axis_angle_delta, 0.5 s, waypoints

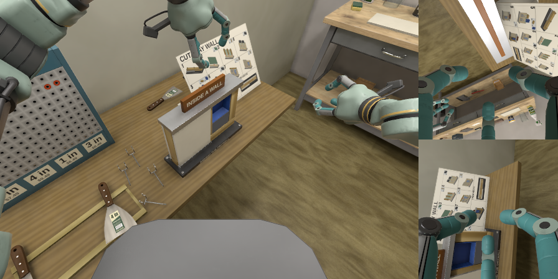R 556 -344 309, 86 7 -50, -50 -4 -86, 36, tips 0 -26 147, 22 13 147, -23 13 147. L 582 3 440, 35 -30 -89, 67 75 2, 60, tips 0 38 147, 33 -19 147, -33 -19 147. Base. Head 0 52. Camera 102 -2 691, 62 0 -79, 0 -100 0

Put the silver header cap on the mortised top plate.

done
